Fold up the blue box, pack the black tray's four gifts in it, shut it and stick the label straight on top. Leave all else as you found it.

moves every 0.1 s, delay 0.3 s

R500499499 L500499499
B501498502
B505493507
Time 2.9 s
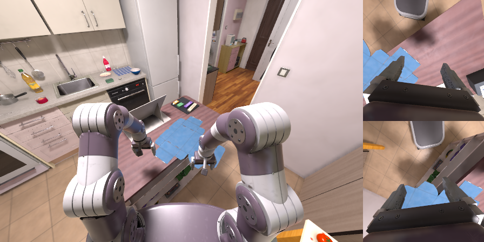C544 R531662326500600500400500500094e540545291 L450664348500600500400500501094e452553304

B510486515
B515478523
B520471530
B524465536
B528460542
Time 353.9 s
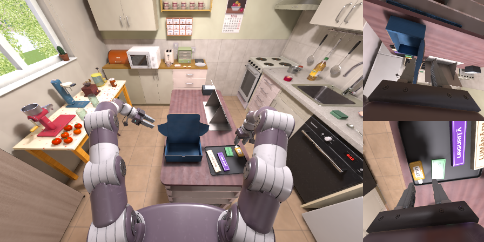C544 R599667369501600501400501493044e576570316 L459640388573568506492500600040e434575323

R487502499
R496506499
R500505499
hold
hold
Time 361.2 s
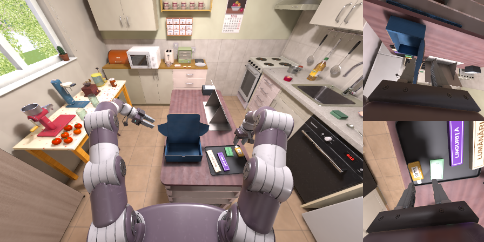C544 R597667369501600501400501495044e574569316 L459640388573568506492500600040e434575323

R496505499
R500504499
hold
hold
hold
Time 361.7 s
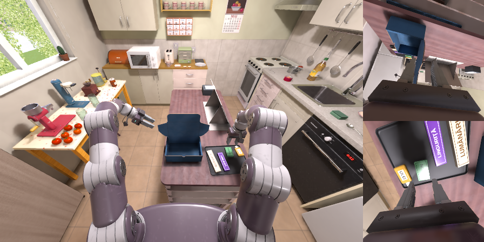C544 R588667369500600500400500503044e569567316 L459640388573568506492500600040e434575323

R508498499500498500500
R518497499500496500500
R527497499500494499500
R531496499501493499500
R529496499501493499500
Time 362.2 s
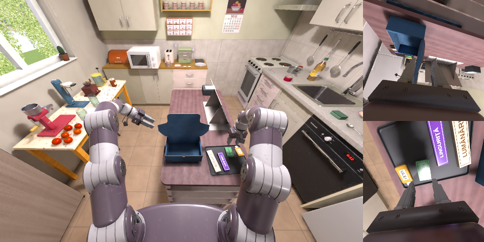C544 R590667369500600500400500501044e570568316 L459640388573568506492500600040e434575323

R523497499501495500500
R512501499501497500500
R503505499
R500504499500500499500
hold
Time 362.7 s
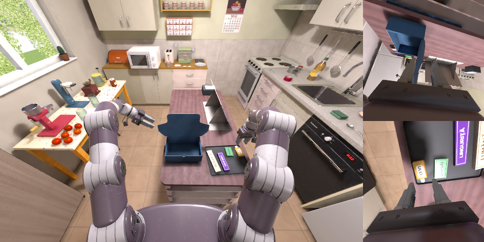C544 R604666369500600501401500490044e577570315 L459640388573568506492500600040e434575323

hold
hold
R492498499500502500500
R483497499500504500500
R473496499499506500500
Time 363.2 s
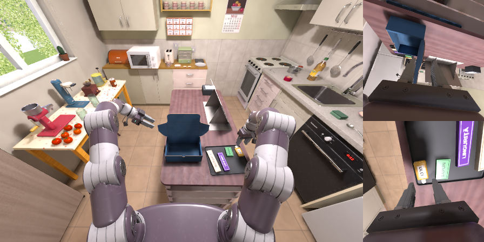C544 R604668369501600501401501489044e578571316 L459640388573568506492500600040e434575323

R468495498499508501500
R471495498499507501500
R478496499500505501500
R488501499500503501500
R496505499
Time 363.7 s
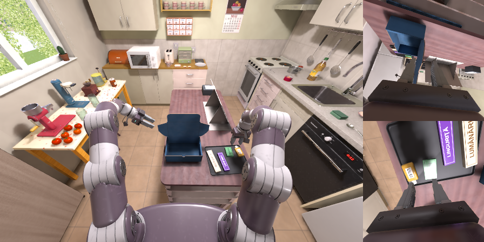C544 R593666369500600500400500499044e572568316 L459640388573568506492500600040e434575323

R500505499
hold
hold
hold
R508498499500498500500
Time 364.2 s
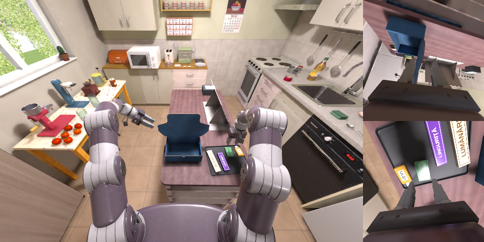C544 R588667369500600500400500503044e569568316 L459640388573568506492500600040e434575323

R517497499500496499500
R526496499501494499500
R530495499501492500500
R528496498501493500500
R522498498501494499500
R512501499
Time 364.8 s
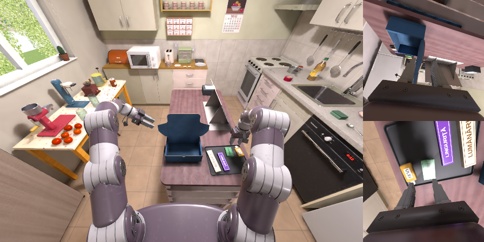C544 R595667369500600500400500498044e573569316 L459640388573568506492500600040e434575323

R504505499
R500504499
hold
hold
hold
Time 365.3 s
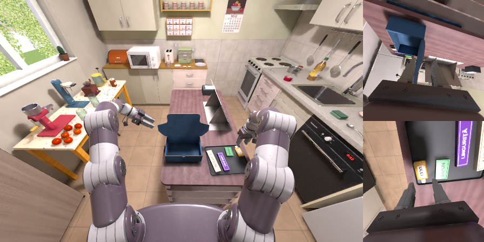C544 R604667369501600501401501489044e578571316 L459640388573568506492500600040e434575323

R492498499500502500500
R483497499499504500500
R473496499499506501500
R468495499499508501500
R470496499499507501500
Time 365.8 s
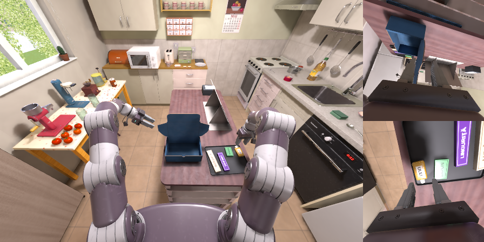C544 R602667369501600501400501491044e577571316 L459640388573568506492500600040e434575323

R477497500500505500500
R488501499500503500500
R497505499
R500505499
hold
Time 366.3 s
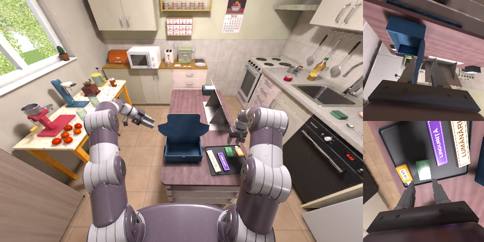C544 R588666369501600500400501502044e570567316 L459640388573568506492500600040e434575323

hold
hold
R508498499500498500500
R517497499501496500500
R526496498501494500500
R531495498501492500500
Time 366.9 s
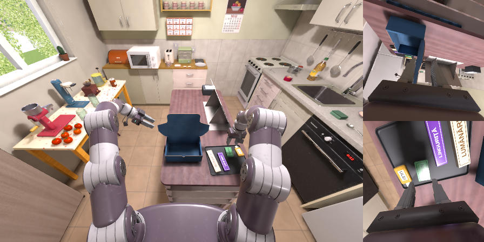C544 R588668369500600500400500503044e569568316 L459640388573568506492500600040e434575323

R529495499501493499500
R522497499501495499500
R512501499500497499500
R504505499
R500504499
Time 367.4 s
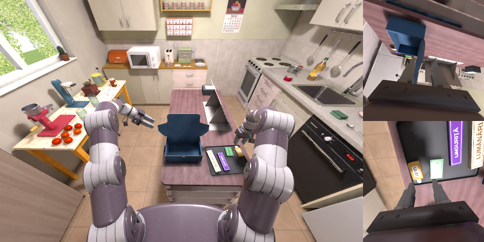C544 R601666369500600501400500492044e576570315 L459640388573568506492500600040e434575323

hold
hold
hold
R492498499500502500500
R483497499500504501500
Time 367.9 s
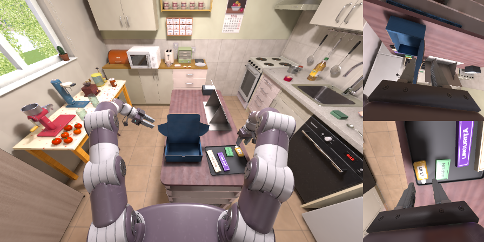C544 R604667369501600501401501489044e578571316 L459640388573568506492500600040e434575323

R473496499500506501500
R469495499499508500500
R471496499499507500500
R477497499499505501500
R487502499500503501500
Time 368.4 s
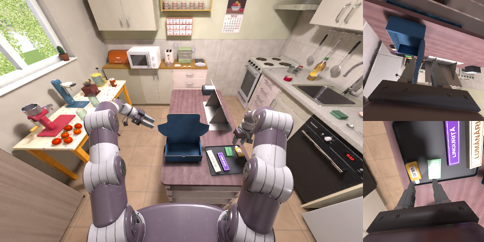C544 R596666369500600501400500496044e574569315 L459640388573568506492500600040e434575323

R497505499
R500504499
hold
hold
hold
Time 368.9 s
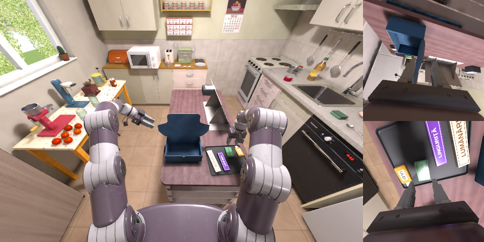C544 R588667369500600500400500503044e569568316 L459640388573568506492500600040e434575323

R508498499500498500500
R518497499500496500500
R527497498501494500500
R531496498501492499500
R528495499501493499500
R522497499501495499500
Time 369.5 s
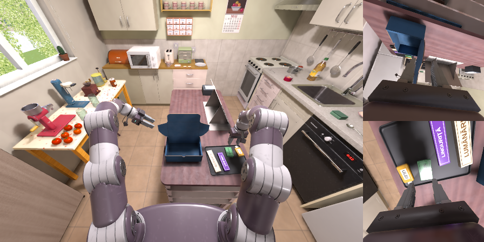C544 R592667369500600500400500500044e571568316 L459640388573568506492500600040e434575323

R512502499
R504505499500499500500
R500504499
hold
hold
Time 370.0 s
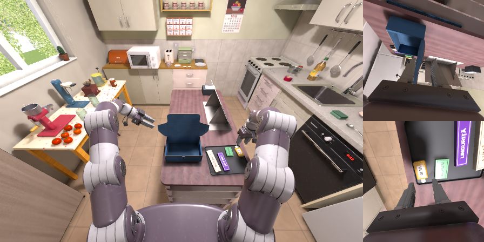C544 R604666369500600501401501489044e577570315 L459640388573568506492500600040e434575323

hold
R492498499500502500500
R483497499500504500500
R473496499499506500500
R468494499499507500500
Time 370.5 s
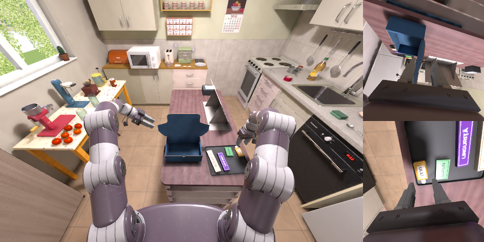C544 R604668369500600501401500490044e578571316 L459640388573568506492500600040e434575323

R471495499499507501500
R477497499500506501500
R487502499
R496505499
R500504499
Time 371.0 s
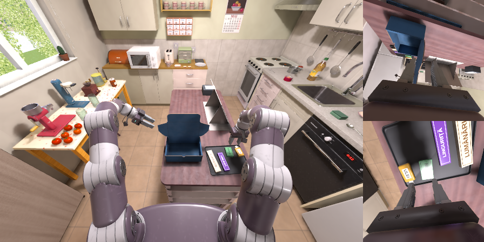C544 R590666369500600500400500501044e571568315 L459640388573568506492500600040e434575323

hold
R500499499500500500500
hold
R502499499
R509498499500498500500
R517497499500496500500
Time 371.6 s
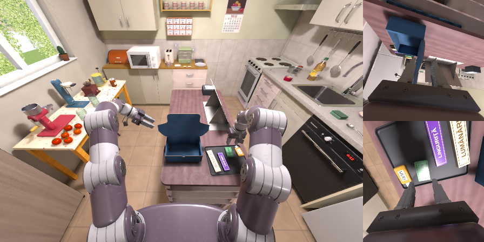C544 R588667369500600500400500503044e569568316 L459640388573568506492500600040e434575323

R525496499501494500500
R531496499501492499500
R529496498501493499500
R523497499501495499500
R513501499
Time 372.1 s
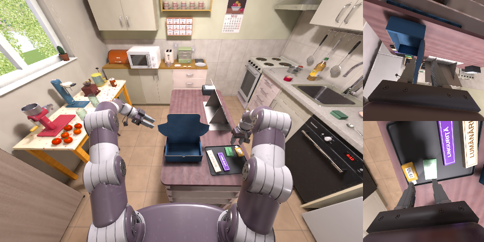C544 R596666369500600501400500496044e573569316 L459640388573568506492500600040e434575323

R504505499
hold
R499501499
hold
hold
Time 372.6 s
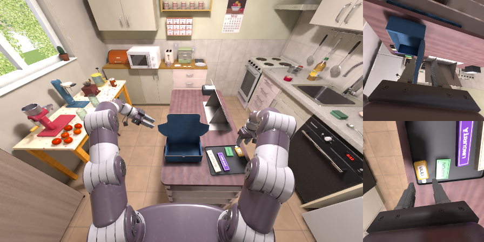C544 R604667369501600501401501490044e578571315 L459640388573568506492500600040e434575323

R491499499500501500500
R482497499500504500500
R473495499499506501500
R468495499499507501500e485490503 Le500503501
R471496499499507501500
R477498499499506501500
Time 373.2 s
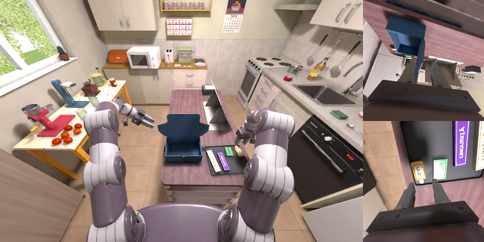C544 R600667369501600501400501492044e575570316 L459640388573568506492500600040e434575323

R487501499
R496505499500501500500
R500504499
hold
hold
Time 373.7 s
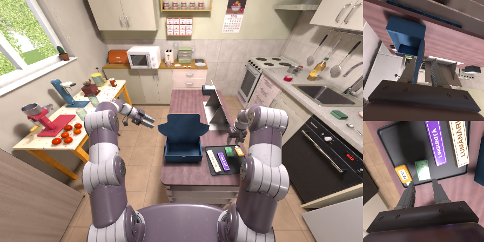C544 R588666369500600500400500503044e570567316 L459640388573568506492500600040e434575323

R508498499501498500500
R517497498501496500500
R527496498501494500500
R531496498501492499500
R529496498501493499500
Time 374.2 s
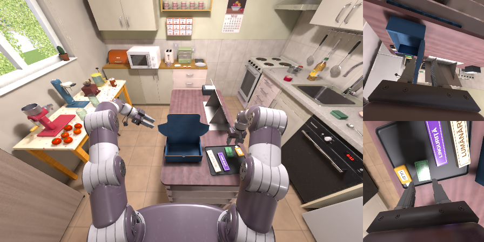C544 R589667369500600500400500502044e570567317 L459640388573568506492500600040e434575323

R522497499500495499500
R512501499500497499500
R504505499
R500504499
hold
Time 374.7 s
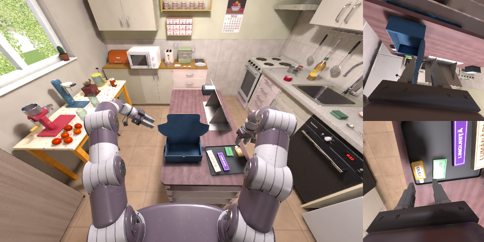C544 R603666369500600501400501490044e577569316 L459640388573568506492500600040e434575323

hold
hold
R492498499500502501500
R483497499500504501500
R473496499499506500500
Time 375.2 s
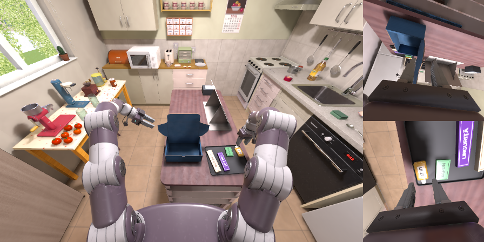C544 R604668368501600501401501489044e578570316 L459640388573568506492500600040e434575323

R468495499499507500500
R471495500500507501500
R477497499500506501500
R487502499
R496505499
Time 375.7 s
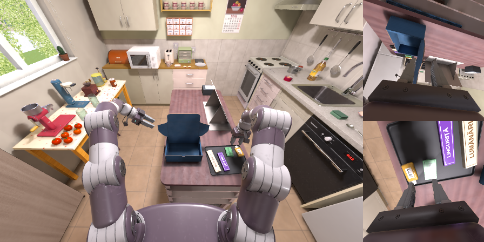C544 R592666369501600500400501499044e572568316 L459640388573568506492500600040e434575323

R500504499
hold
hold
hold
R508498499500498500500
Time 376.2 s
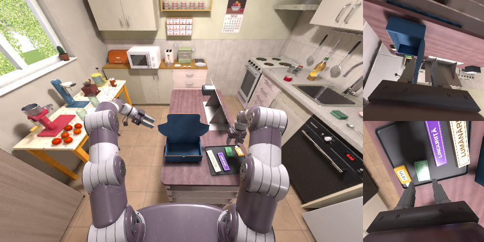C544 R588667369500600500400500503044e569567316 L459640388573568506492500600040e434575323

R518498499500496500500
R527497500501494499500
R531495499501492499500
R529495499501493499500
R523497499501495500500
R512501499500497500500
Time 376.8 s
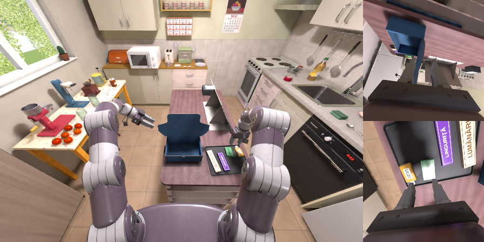C544 R594667369500600500400500497044e573568316 L459640388573568506492500600040e434575323

R503505499
R500505499
hold
hold
hold
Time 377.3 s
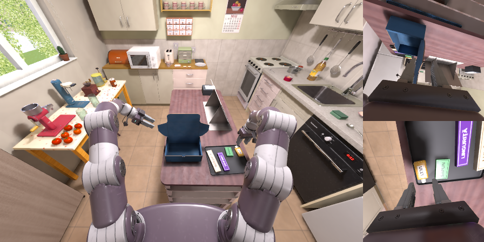C544 R604667369500600501401500489044e578571316 L459640388573568506492500600040e434575323

R491498499500502500500
R482496499500504500500
R473495499500506500500
R469495498499508500500
R471495499499507501500
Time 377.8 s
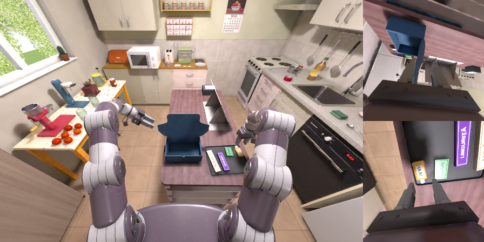C544 R602667369500600501400500491044e577571316 L459640388573568506492500600040e434575323

R477497499499505501500
R488502499500503501500
R496505498
R500504498
R501501499500500500500
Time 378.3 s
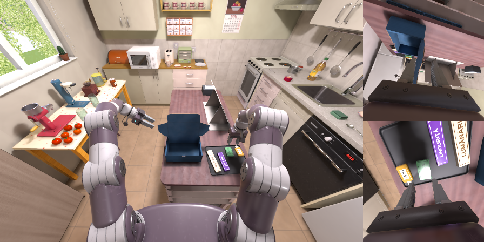C544 R588666369500600500400500502044e570567316 L459640388573568506492500600040e434575323

hold
hold
R508498499500498500500
R517497499501496500500
R526496499501494500500
R531496499501492499500
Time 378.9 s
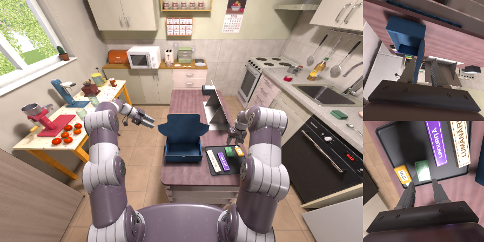C544 R588667369500600500400500503044e570567317 L459640388573568506492500600040e434575323

R529496499501493499500
R523497499501495499500
R512501499
R503505499
R500504499
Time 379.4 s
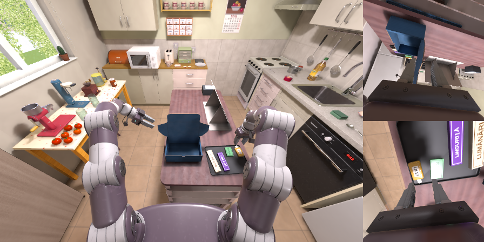C544 R601666369500600501400500492044e576569316 L459640388573568506492500600040e434575323

hold
hold
hold
R491498498500501500500
R482497499499504500500
